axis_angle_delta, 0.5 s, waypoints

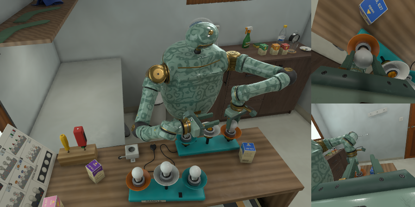R 477 -106 323, -1 100 0, 100 1 0, 42. L 392 84 150, -1 0 -100, 22 -98 0, 49. Base. Camera 1064 -539 949, -76 22 -61, 31 95 -3

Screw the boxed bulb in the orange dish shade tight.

right position: 0.0 0.0 0.0; rotation: -0.52 -0.29 0.80 0.3
left position: 0.3 -0.1 0.1; rotation: -0.01 0.00 -1.00 62.1; gripper: 4.3
base: 0.0 0.0 0.0
